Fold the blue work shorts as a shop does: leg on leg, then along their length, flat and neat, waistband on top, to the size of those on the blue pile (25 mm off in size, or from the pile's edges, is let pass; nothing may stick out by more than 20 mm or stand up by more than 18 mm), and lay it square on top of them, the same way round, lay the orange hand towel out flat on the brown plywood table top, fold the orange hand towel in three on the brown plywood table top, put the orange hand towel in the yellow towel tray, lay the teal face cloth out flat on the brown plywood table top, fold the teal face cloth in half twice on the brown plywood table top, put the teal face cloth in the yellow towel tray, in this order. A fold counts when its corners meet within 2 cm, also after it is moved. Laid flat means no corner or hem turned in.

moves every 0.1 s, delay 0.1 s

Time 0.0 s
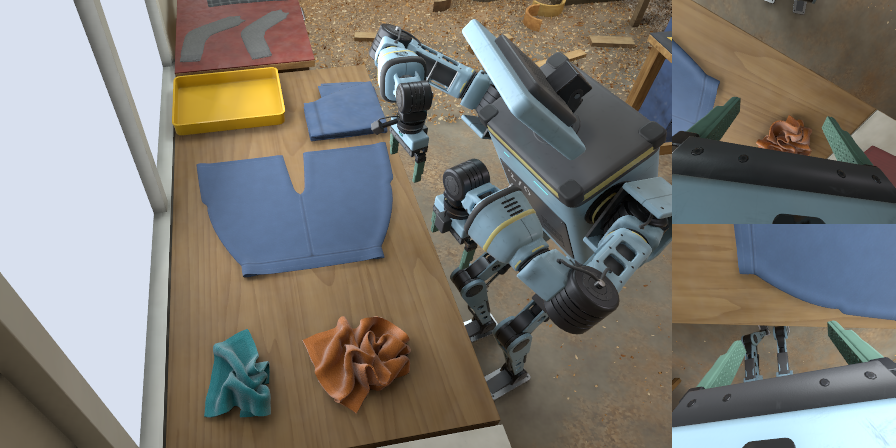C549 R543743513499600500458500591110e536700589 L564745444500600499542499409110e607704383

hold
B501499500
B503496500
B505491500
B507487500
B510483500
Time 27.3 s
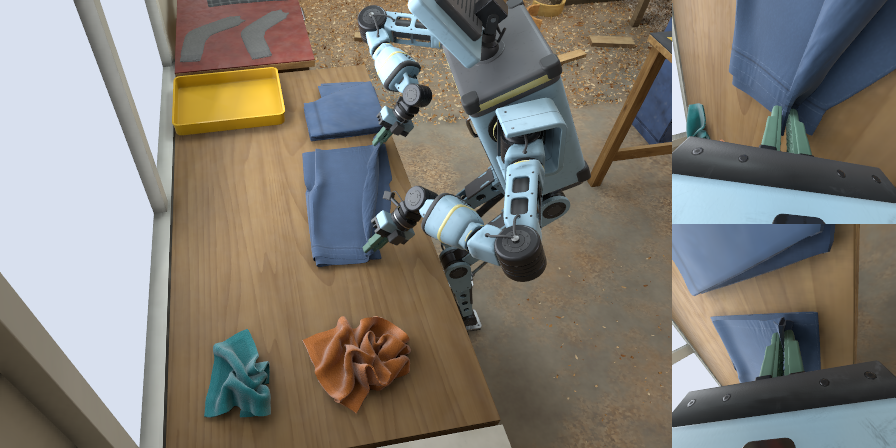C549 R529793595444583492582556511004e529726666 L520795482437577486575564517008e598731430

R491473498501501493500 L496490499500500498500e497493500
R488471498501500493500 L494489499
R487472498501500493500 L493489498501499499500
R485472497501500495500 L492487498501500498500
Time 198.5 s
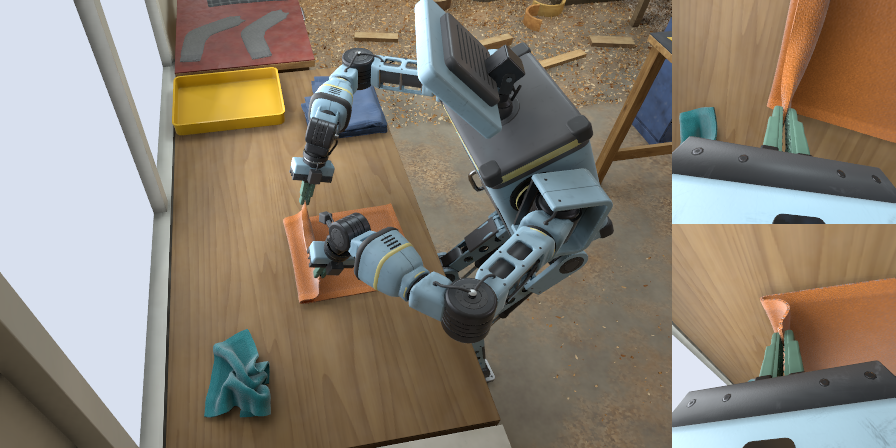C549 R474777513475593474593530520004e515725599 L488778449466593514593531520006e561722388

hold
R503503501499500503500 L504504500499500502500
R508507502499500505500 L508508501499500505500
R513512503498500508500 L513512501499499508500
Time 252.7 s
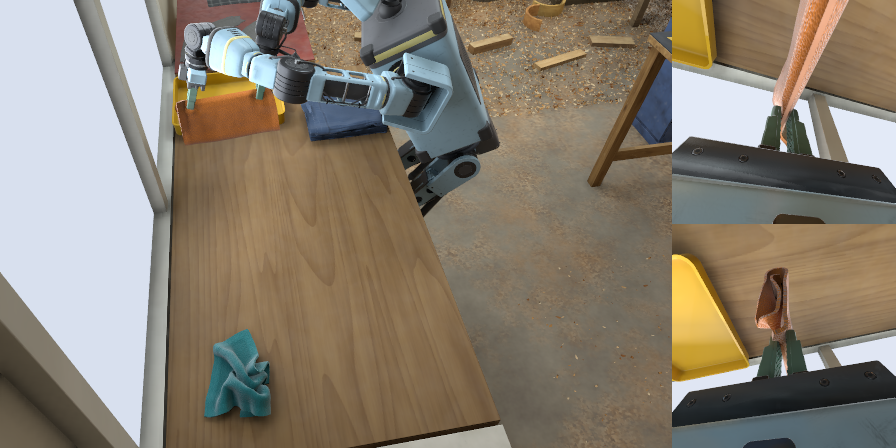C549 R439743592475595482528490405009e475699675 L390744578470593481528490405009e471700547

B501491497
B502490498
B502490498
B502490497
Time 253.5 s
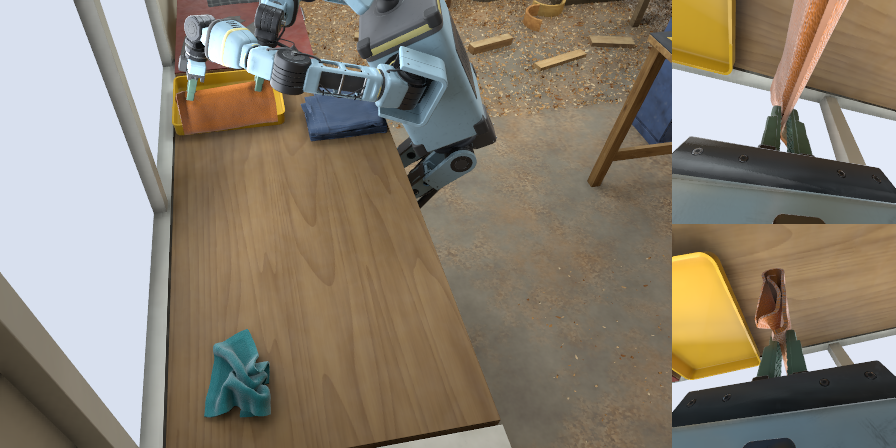C549 R437744603475595483527490404009e474699685 L388744589470593482526490404009e468700557

B502490497
B501490497
B501490497
B502491498
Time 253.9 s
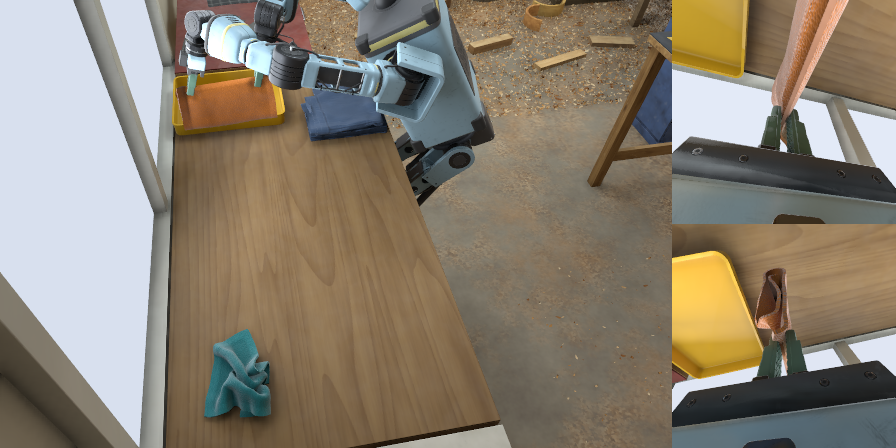C549 R436744609475595483526490404009e474699691 L387744596469593482525490404009e467700563

B502491498
B502491498
B501492497
B501493498
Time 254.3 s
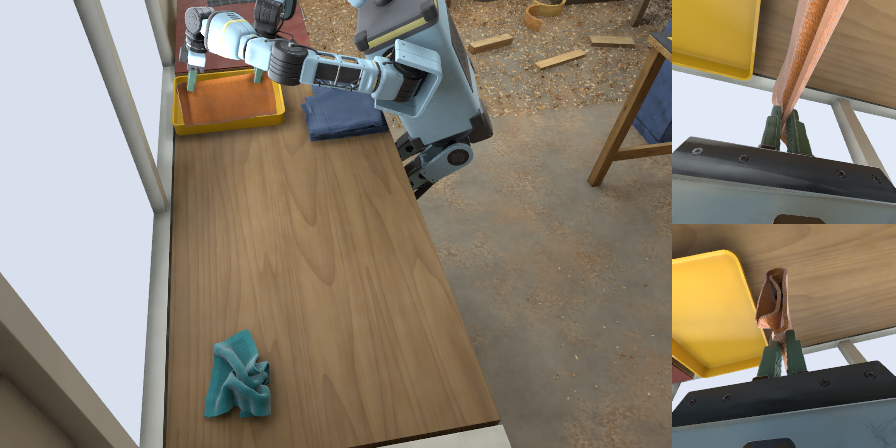C549 R435744614475595483525490404009e474699695 L386744601469593482525490404009e466700568

B501493498
B501494498
B501495498
B501496499
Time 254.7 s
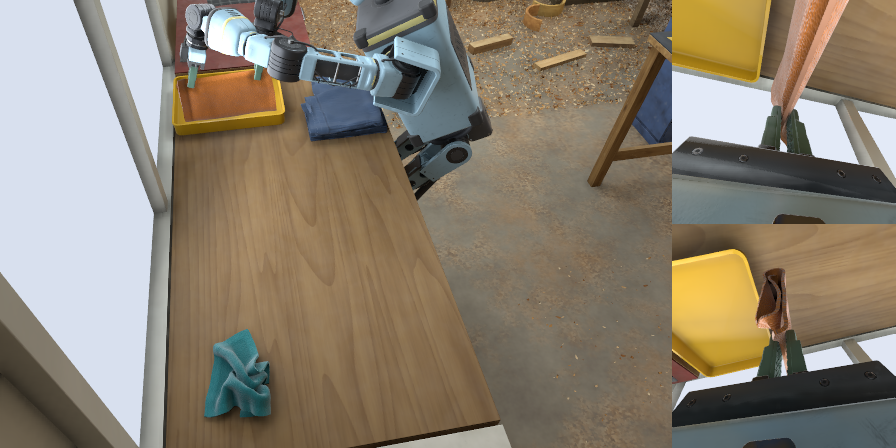C549 R435744618474595483525490404009e474699699 L386744605469593482524490404009e465700571

B501496500
hold
B500498499
hold
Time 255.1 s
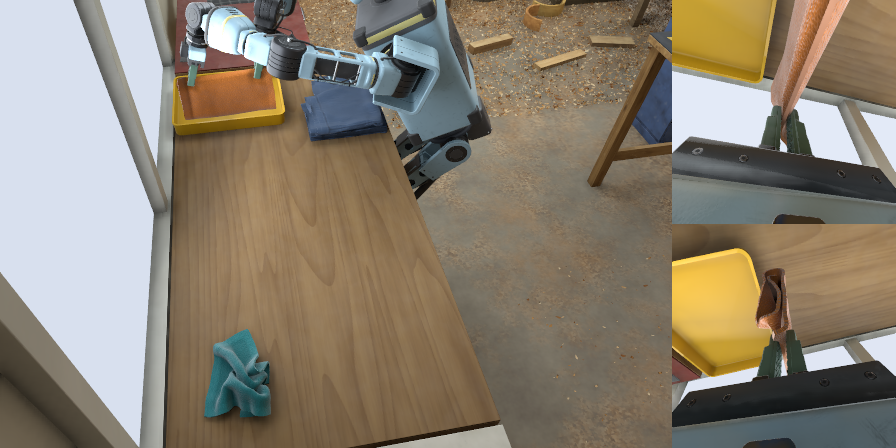C549 R434744619474595483525490404009e474699701 L385744607469593482524490403009e465700573

hold
hold
R500500500500500500500 L500500500500500500500
R500500500 L500500500
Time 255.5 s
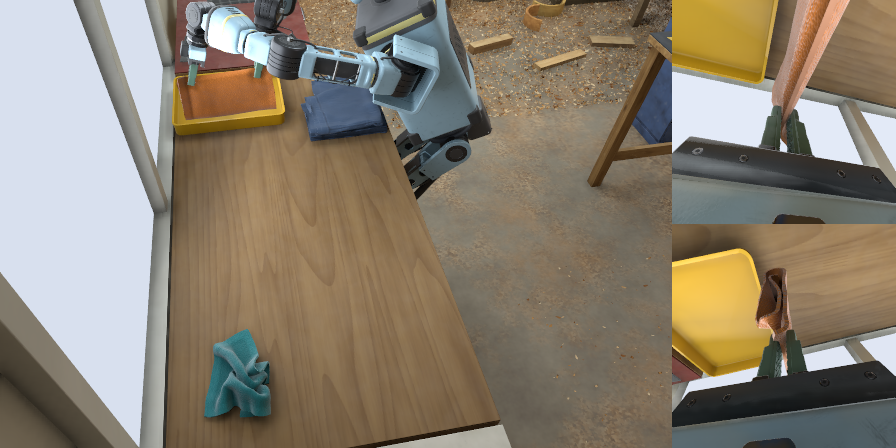C549 R434744620474595483524490404009e474699701 L385744608469593482524490403009e465700573

hold
hold
hold
hold
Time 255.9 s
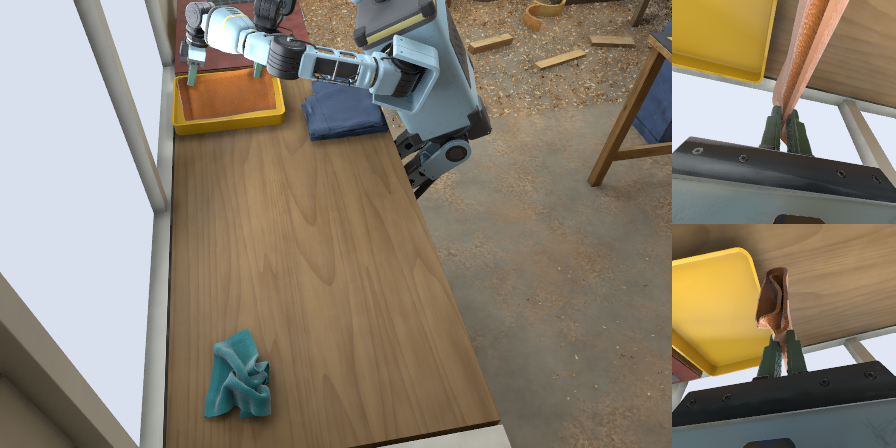C549 R434743620474595483524490404009e474699701 L385744608469593482524489403009e465700573

hold
hold
hold
hold
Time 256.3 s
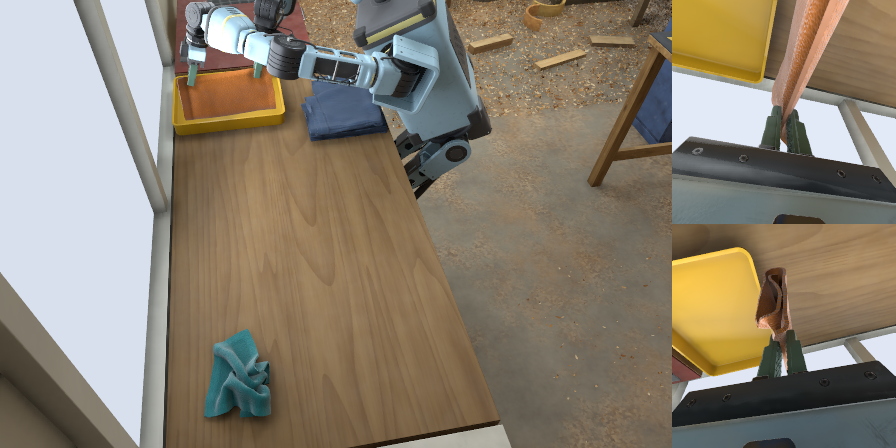C549 R434743620474595483524490404009e474699701 L385744608469593482524489403009e465700573

R500500500500500500500 L500500500500500500500
hold
hold
hold
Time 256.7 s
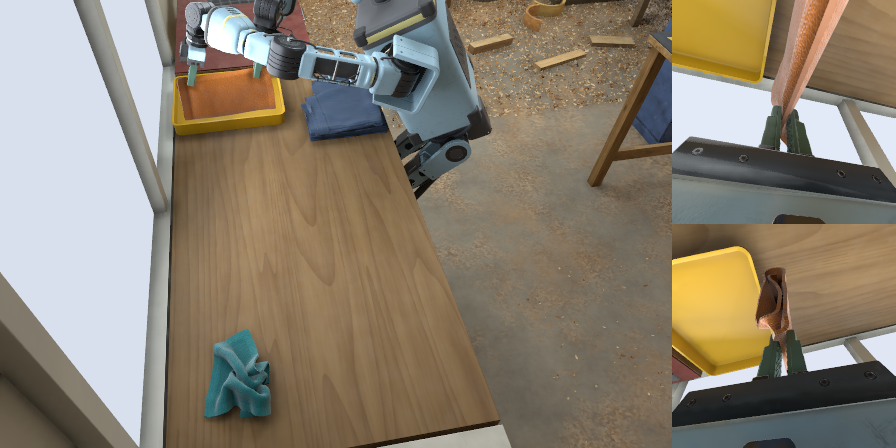C549 R434743620474595483524490404009e474699701 L385744607469593482524489404009e465700573

hold
hold
hold
hold
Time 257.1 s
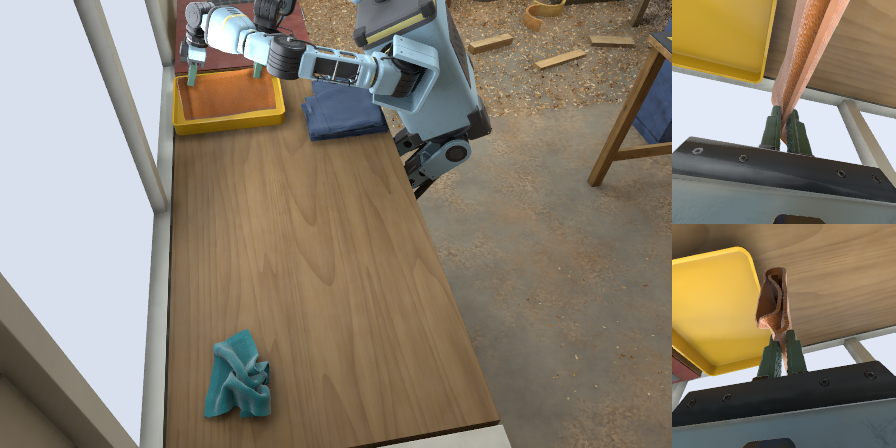C549 R434743620474595483525490404009e474699701 L385744607469593482524489404009e465700573

hold
B499500495
B498499481
B496499463
B495499449
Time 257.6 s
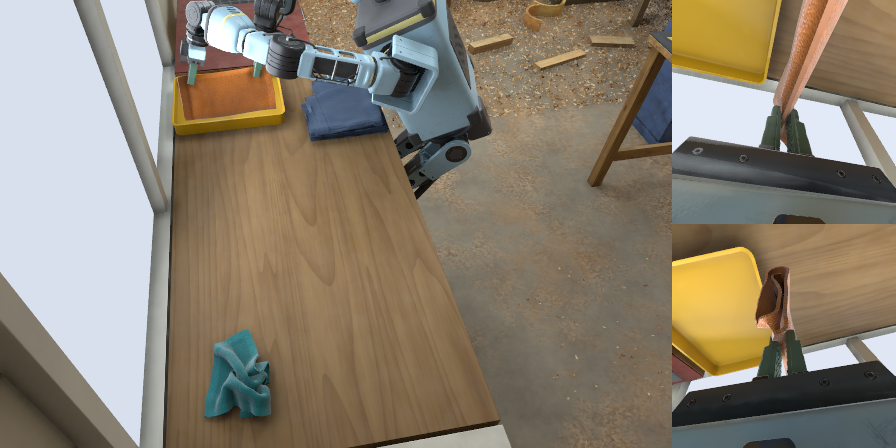C549 R434744623474595484523490403009e476699703 L385744611469594483522490403009e464700576

B494499445
B495499453
B496499468
B499500487
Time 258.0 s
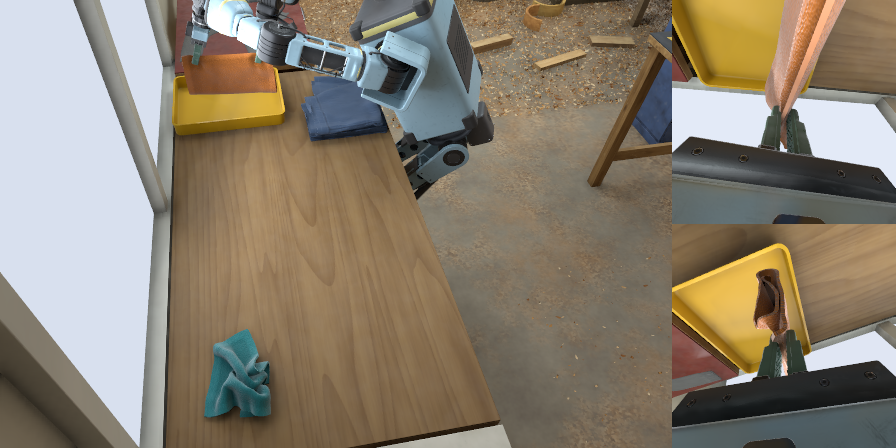C549 R434743644471595488508489401009e487699717 L384744640467593487507489401009e456700593

hold
hold
hold
hold
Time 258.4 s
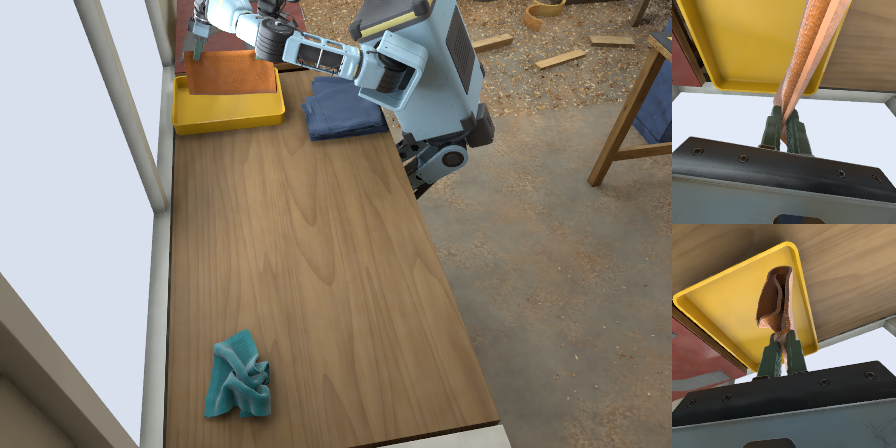C549 R434744646471595488505490401009e489699718 L384744644466593488505489401009e455700595

hold
hold
R500500500500500500500 L500500500500500500500
R500500500 L500500500
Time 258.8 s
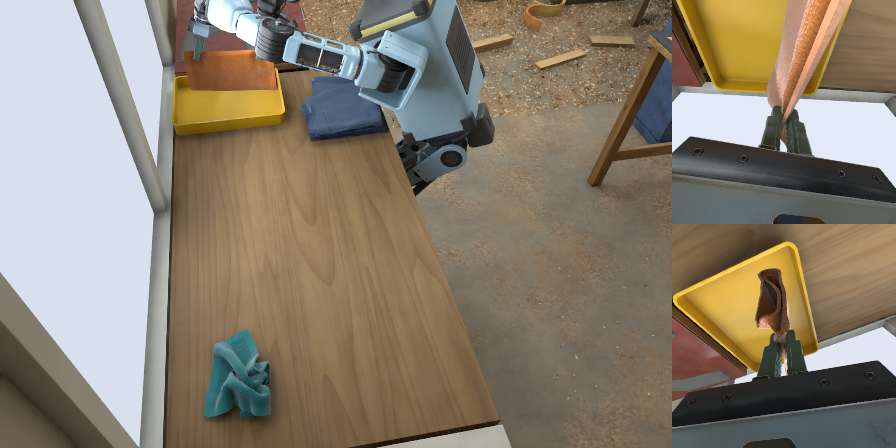C549 R434744646471595488505490401009e489699718 L384744644466593488505489401009e455700595

hold
hold
hold
hold
